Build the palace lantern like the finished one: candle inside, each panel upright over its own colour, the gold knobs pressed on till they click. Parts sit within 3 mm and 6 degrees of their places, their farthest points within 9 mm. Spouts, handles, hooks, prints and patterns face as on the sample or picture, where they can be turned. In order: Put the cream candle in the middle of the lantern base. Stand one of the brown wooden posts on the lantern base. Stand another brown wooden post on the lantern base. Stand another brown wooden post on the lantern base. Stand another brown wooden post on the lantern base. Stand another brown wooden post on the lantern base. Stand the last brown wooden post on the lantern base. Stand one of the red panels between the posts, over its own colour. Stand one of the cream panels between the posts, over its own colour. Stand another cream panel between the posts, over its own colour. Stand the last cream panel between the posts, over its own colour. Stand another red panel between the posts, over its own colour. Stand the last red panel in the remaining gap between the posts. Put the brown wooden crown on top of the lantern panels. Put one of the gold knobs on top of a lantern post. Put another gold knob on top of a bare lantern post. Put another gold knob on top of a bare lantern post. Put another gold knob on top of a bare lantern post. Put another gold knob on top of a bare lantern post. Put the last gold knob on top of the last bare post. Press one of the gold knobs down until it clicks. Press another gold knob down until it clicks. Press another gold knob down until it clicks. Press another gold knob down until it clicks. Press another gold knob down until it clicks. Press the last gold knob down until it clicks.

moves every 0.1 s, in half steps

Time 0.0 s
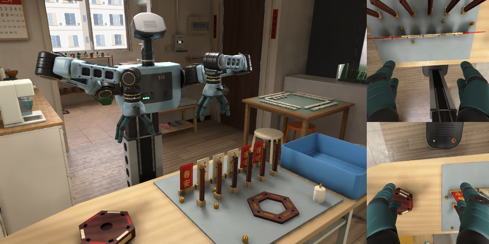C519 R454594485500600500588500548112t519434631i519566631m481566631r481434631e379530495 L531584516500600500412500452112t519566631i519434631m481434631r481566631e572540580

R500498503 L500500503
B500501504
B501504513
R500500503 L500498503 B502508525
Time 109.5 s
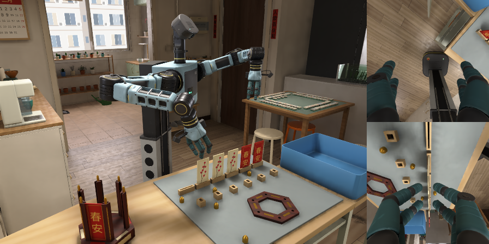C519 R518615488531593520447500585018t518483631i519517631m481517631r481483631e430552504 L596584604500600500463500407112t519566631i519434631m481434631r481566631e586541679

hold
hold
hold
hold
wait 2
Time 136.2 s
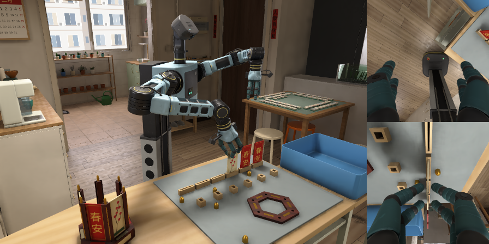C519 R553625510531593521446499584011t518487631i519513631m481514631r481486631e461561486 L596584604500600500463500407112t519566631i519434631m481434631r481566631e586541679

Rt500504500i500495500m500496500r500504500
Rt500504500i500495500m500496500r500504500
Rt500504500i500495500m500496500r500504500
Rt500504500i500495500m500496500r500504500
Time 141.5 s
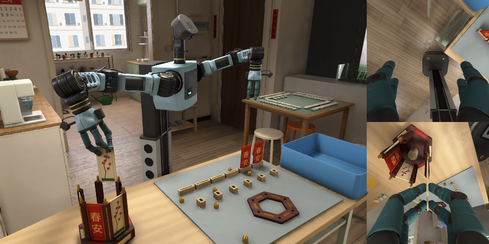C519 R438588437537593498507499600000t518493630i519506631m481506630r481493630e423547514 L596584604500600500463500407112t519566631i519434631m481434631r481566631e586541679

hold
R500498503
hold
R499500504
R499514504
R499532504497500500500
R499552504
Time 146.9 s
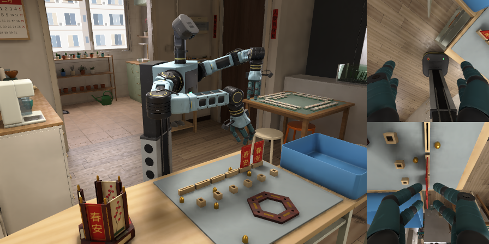C519 R568615520531593520446500584018t518483631i519517631m481517631r481483631e477564484 L596584604500600500463500407112t519566631i519434631m481434631r481566631e586541679

R514516514
hold
hold
hold
hold
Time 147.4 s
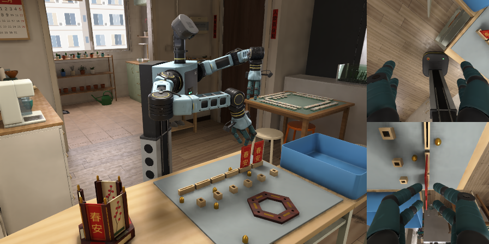C519 R569616521531593520446500584018t518483631i519517631m481517631r481483631e479565484 L596584604500600500463500407112t519566631i519434631m481434631r481566631e586541679

hold
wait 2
R500500500
hold
R499500502
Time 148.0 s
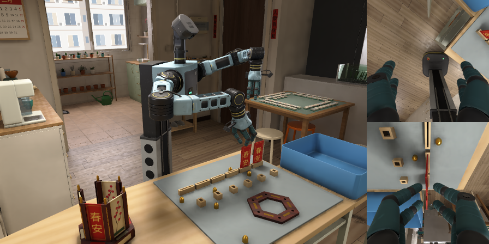C519 R569616521531593520446500584018t518483631i519517631m481517631r481483631e479566484 L596584604500600500463500407112t519566631i519434631m481434631r481566631e586541679

hold
hold
R500518500
R501538498
R501548498500502500500
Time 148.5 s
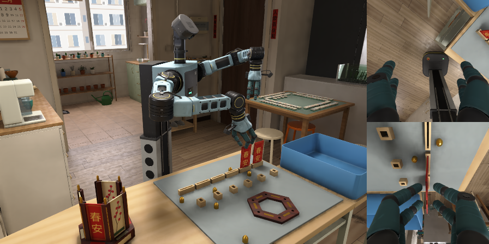C519 R569620521531593520446500584018t518483631i519517631m481517631r481483631e480566484 L596584604500600500463500407112t519566631i519434631m481434631r481566631e586541679

R501542498
R500526500
R499510502
hold
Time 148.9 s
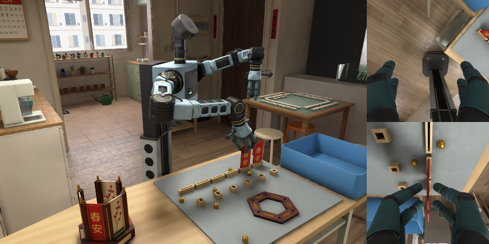C519 R569625520532593520447500585018t518483631i519517631m481517631r481483631e480568484 L596584604500600500463500407112t519566631i519434631m481434631r481566631e586541679

hold
hold
R499500502t500504500i500495500m500495500r500506500
hold
R499502502t500504500i500495500m500495500
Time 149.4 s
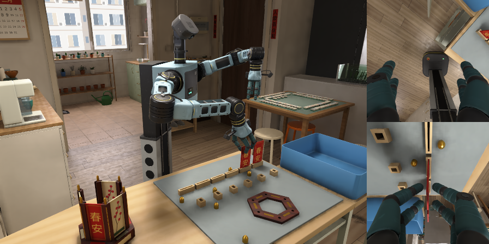C519 R569625520532593520447500585013t518486631i519514631m481515631r481486631e480568484 L596584604500600500463500407112t519566631i519434631m481434631r481566631e586541679

Rt500504500i500495500m500495500r500506500
Rt500504500i500495500m500495500r500506500
Rt500504500i500495500m500495500r500506500
Rt500504500i500495500m500495500r500505500
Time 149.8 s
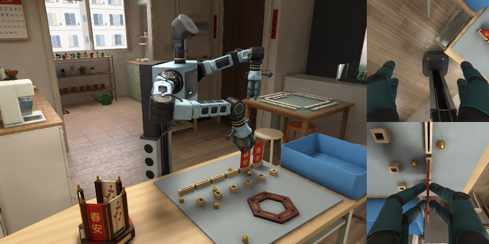C519 R569625520532593520447500585003t518490631i519509631m481510631r481492632e480568484 L596584604500600500463500407112t519566631i519434631m481434631r481566631e586541679

Rt500504501i500497500m500497500r500501500
Rt500504500i500500499m500500499
Rt500502498i500494497m500494497r500508496
Rt500506496i500486493m500487494r500515493
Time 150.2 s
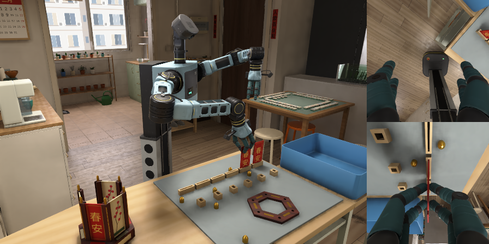C519 R569625520532593520447500585000t518493631i519509632m481509631r481492632e480568484 L596584604500600500463500407112t519566631i519434631m481434631r481566631e586541679

R499494502t500510494i500478489m500480490r500521489
R496466502t500511495m500480490e497486497
R493438496500502500500r500521489e493476496
R473418467500516500500i500481490
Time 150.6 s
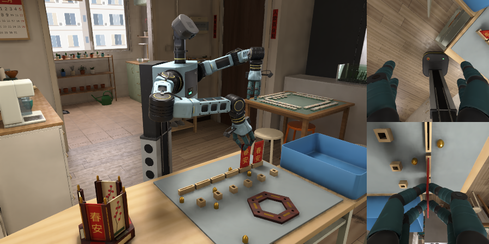C519 R569621520532593520447500585000t518493630i519507631m481507631r481494631e479566484 L596584604500600500463500407112t519566631i519434631m481434631r481566631e586541679

R449414433500532500500t500511495
R427426404500548500500r500520489
R410442390500560500500
R399454384500568500500
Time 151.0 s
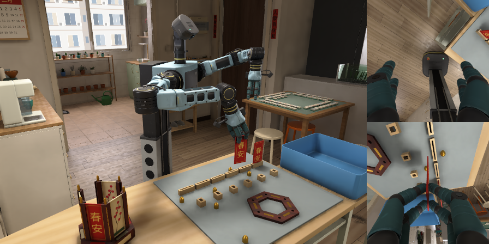C519 R558608505536593511470500595000t518493630i519507631m481507631r481494631e463559485 L596584604500600500463500407112t519566631i519434631m481434631r481566631e586541679

R394460384500574500500
R390462389500578500500
R386462390500580500500
R382462395499582502500e414482558
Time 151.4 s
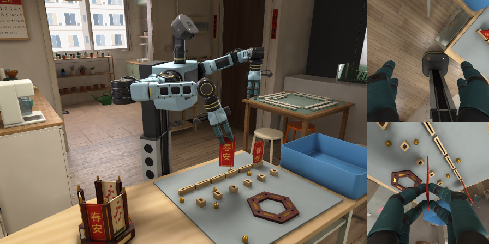C519 R539601485538592494516500599000t518493630i519507631m481507631r481494631e442553494 L596584604500600500463500407112t519566631i519434631m481434631r481566631e586541679

R379462398500582503500
R375464403500584503500
R372464407500584500500
R368464412499584502500
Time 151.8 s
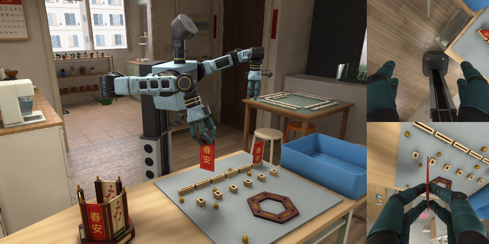C519 R518594467530593477561499579000t518493630i519507631m481507631r481494631e429550505 L596584604500600500463500407112t519566631i519434631m481434631r481566631e586541679

R364462416499584502500e460486550
R363462421499584502500e468488544
R359464425499582502500
R355464430499580502500
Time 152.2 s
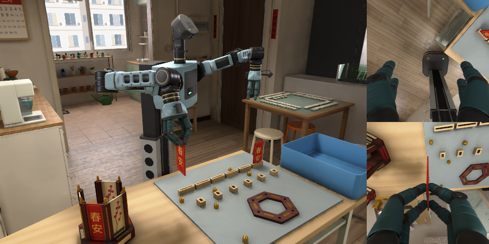C519 R494588452516593466592499539000t518493630i519507631m481507631r481494631e423548514 L596584604500600500463500407112t519566631i519434631m481434631r481566631e586541679

R353464436499580502500
R352462440499578502500e489480525
R349462446499574502500e493486518
R347462452500570503500
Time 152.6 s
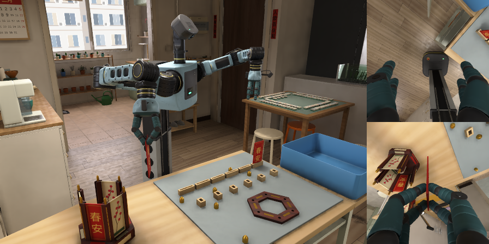C519 R468582441499593463600499494000t518493630i519507631m481507631r481494631e420545519 L596584604500600500463500407112t519566631i519434631m481434631r481566631e586541679

R345464458500568503500
R345468463499564502500
R350474470499558502500
R371496480499546502500
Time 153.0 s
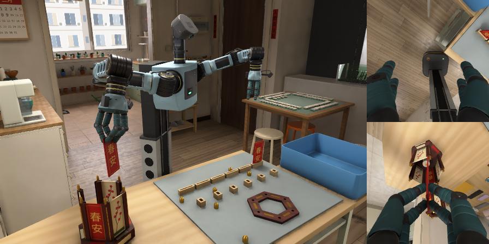C519 R441577433485593467590499457000t518493630i519507631m481507631r481494631e420542521 L596584604500600500463500407112t519566631i519434631m481434631r481566631e586541679

R401516487497534503500e497504503
R440518494
hold
R490502502
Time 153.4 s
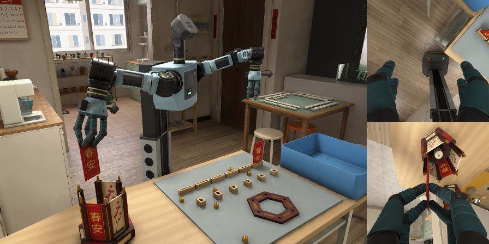C519 R428579431480593469583499444000t518493630i519507631m481507631r481494631e419543521 L596584604500600500463500407112t519566631i519434631m481434631r481566631e586541679

hold
hold
hold
hold
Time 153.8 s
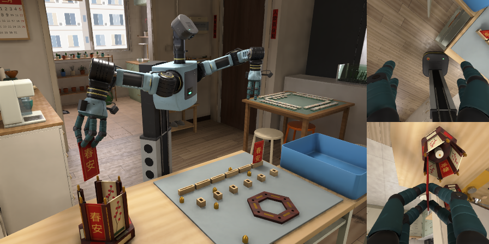C519 R428580432479593469583500444000t518493630i519507631m481507631r481494631e419543522 L596584604500600500463500407112t519566631i519434631m481434631r481566631e586541679

R489500501500508500500
R479504500500514500500i500482491
R479508500500514500500
R486512501
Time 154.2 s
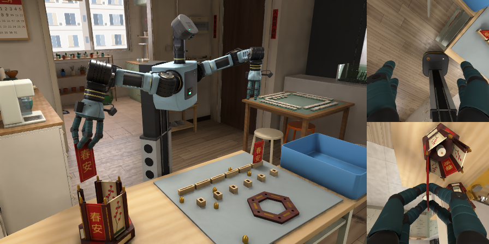C519 R425581431477593470579500438000t518493630i519507631m481507631r481494631e420542521 L596584604500600500463500407112t519566631i519434631m481434631r481566631e586541679

R493518502500504500500
R496524505
R497524503
R497520503
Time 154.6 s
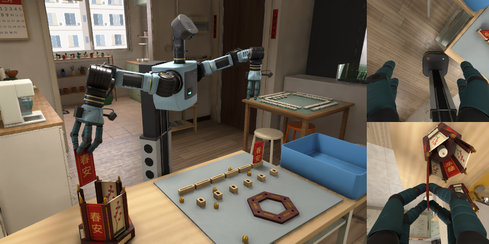C519 R424585431477593471578500437000t518493630i519507631m481507631r481494631e419543521 L596584604500600500463500407112t519566631i519434631m481434631r481566631e586541679

R500516503
R500514503
hold
hold
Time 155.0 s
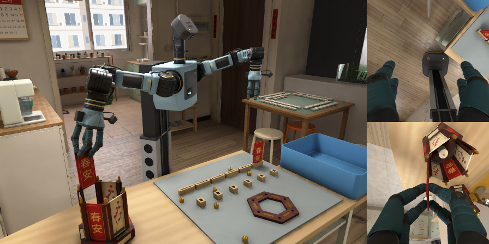C519 R425587431477593471578500438000t518493630i519507631m481507631r481494631e419544522 L596584604500600500463500407112t519566631i519434631m481434631r481566631e586541679

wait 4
R497498503
hold
hold
R500514506
R502532507499500502500
R502552504
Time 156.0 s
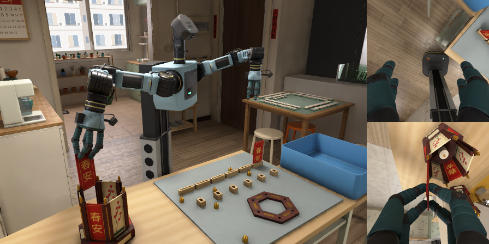C519 R425590431476593470578500438000t518493630i519507631m481507631r481494631e419545522 L596584604500600500463500407112t519566631i519434631m481434631r481566631e586541679

R500566503499500502500e496522499
R500580503e495530496
R500586503
R500586503
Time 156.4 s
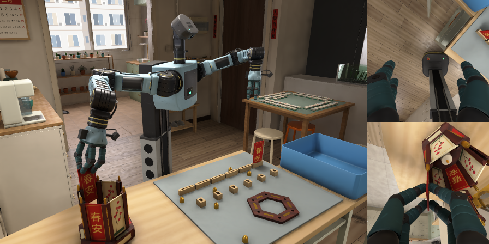C519 R425603431476592470578500437000t518493630i519507631m481507631r481494631e418549522 L596584604500600500463500407112t519566631i519434631m481434631r481566631e586541679

R499578504
R499562504
R497546503
R497532503
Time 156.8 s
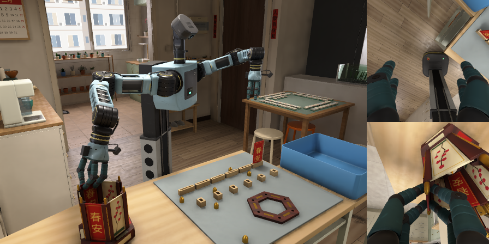C519 R425616431476592470578500438000t518493630i519506631m481508631r481494631e418551521 L596584604500600500463500407112t519566631i519434631m481434631r481566631e586541679

R499522502
R500510503
hold
hold
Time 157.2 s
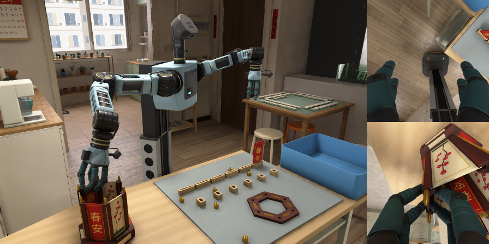C519 R425619431476592470578500438000t518492630i519507631m481508631r481494631e418552520 L596584604500600500463500407112t519566631i519434631m481434631r481566631e586541679

hold
Rt500506497i500491496m500490495r500510495
R497496503t500501500i500500499m500501500r500501500
Rt500498500i500502500m500502500r500498500
Rt500496500i500504500m500504500r500496500
R500498503t500493500i500507500m500506500r500491500
Rt500493500r500492499
Rt500496501r500494500
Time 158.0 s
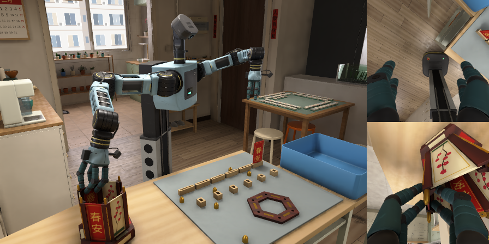C519 R425618431476592470578500438011t518486631i519513631m481514631r481487631e418552520 L596584604500600500463500407112t519566631i519434631m481434631r481566631e586541679

R499492502t500497501i500504500m500504500r500496500
R499468502t500498500i500503500
R505440504500498500500m500502500r500498500e499488504
R532414506500490500500e499480507
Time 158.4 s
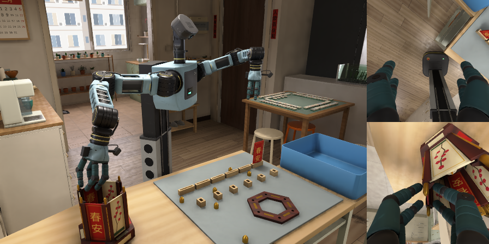C519 R425614431476592470578500438018t518483631i519517631m481517631r481483631e418551521 L596584604500600500463500407112t519566631i519434631m481434631r481566631e586541679

R565406510500480500500e500480506
R606430517500468500500e503484500
R633462523500456500500e506494490
R649490529500448500500e509500484
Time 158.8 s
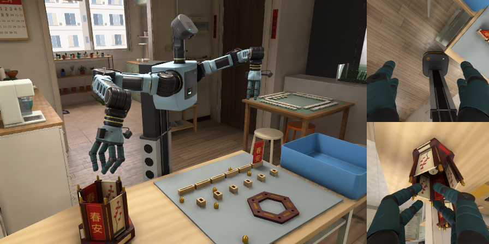C519 R441601433481592466588500452019t518483631i519517631m481517631r481483631e418548521 L596584604500600500463500407112t519566631i519434631m481434631r481566631e586541679

R653502535500442500500e510502482
R654506541501440498500e512506476
R653508548501436498500e515506473
R651506554501434498500e519506469
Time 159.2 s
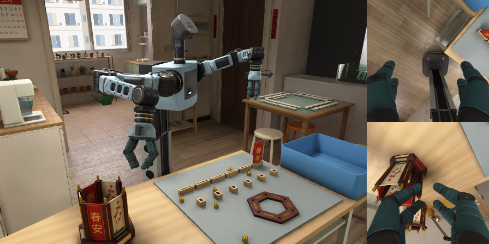C519 R469602439494592462599501486019t518483631i519517631m481517631r481483631e420548517 L596584604500600500463500407112t519566631i519434631m481434631r481566631e586541679

R648508560501432498500e521510466
R646508563501430498500e525512461
R645508567501428498500e532510456
R642508573501426498500e533512455
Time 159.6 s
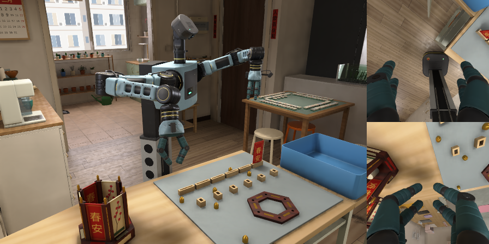C519 R495604449509593463596501527019t518483631i519517631m481517631r481483631e425550510 L596584604500600500463500407112t519566631i519434631m481434631r481566631e586541679

R640508579501426498500e543512450
R638508582500424497500e549516448
R635508585501424498500
R633506591501424498500
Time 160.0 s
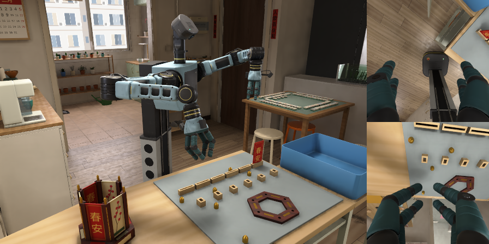C519 R520605463524593471575501566019t518483631i519517631m481517631r481483631e433552501 L596584604500600500463500407112t519566631i519434631m481434631r481566631e586541679

R629506596501424498500
R625508600501424498500
R622508603501424498500
R620508609501426498500
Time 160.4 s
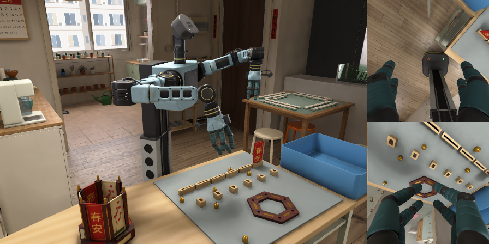C519 R542607480534593486538501593019t518483631i519517631m481517631r481483631e447555491 L596584604500600500463500407112t519566631i519434631m481434631r481566631e586541679

R617508612501428498500
R613508617501428498500
R608508620501430498500
R604506625500432497500e629522483
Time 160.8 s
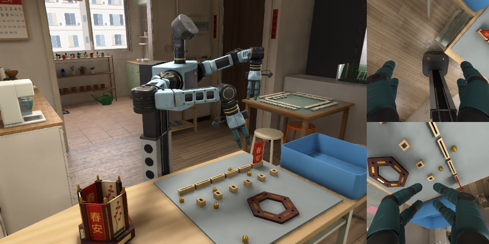C519 R563609500536593502495500600019t518483631i519517631m481517631r481483631e467560484 L596584604500600500463500407112t519566631i519434631m481434631r481566631e586541679

R599508628500434497500
R595510630500438497500
R587516626501444498500
R567530604501456498500
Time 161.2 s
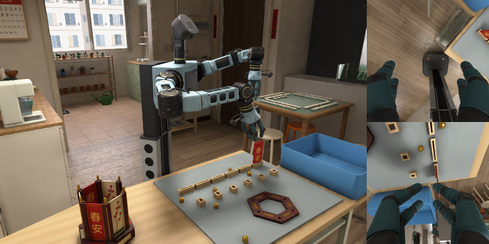C519 R580611522533593516458500591019t518483631i519517631m481517631r481483631e490564485 L596584604500600500463500407112t519566631i519434631m481434631r481566631e586541679

R546540576501470498500
R522532542500484497500
R507518519
hold
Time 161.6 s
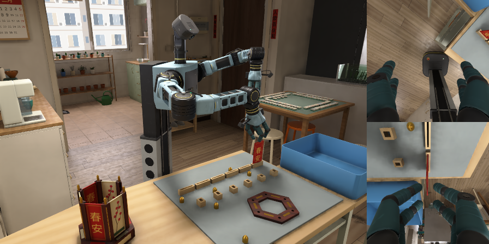C519 R586616531531593520447500585019t518483631i519517631m481517631r481483631e499567487 L596584604500600500463500407112t519566631i519434631m481434631r481566631e586541679

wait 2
R499498502
hold
R497498500
hold
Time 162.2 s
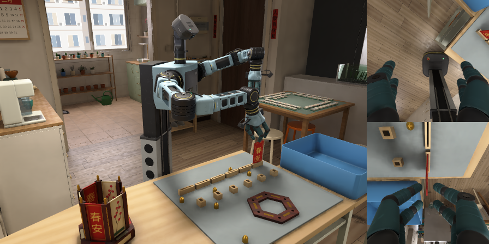C519 R586616531532593520446500584019t518483631i519517631m481517631r481483631e499567487 L596584604500600500463500407112t519566631i519434631m481434631r481566631e586541679

hold
hold
R500520500
R501538498
R501546498
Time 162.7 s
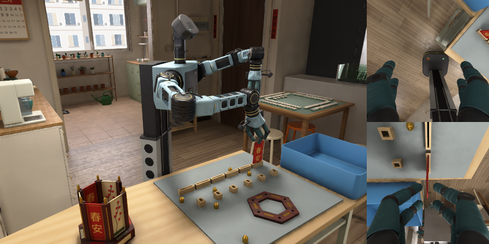C519 R586619531532593520446500584019t518483631i519517631m481517631r481483631e499568487 L596584604500600500463500407112t519566631i519434631m481434631r481566631e586541679

R498540499
R497526500
hold
hold
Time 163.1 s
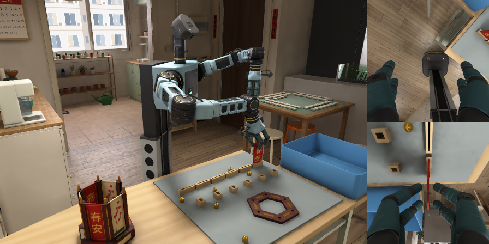C519 R586625531532593520446500584019t518483631i519517631m481517631r481483631e499570488 L596584604500600500463500407112t519566631i519434631m481434631r481566631e586541679

R499498502499500502500
hold
hold
R499500502t500504500i500495500m500494500r500506500
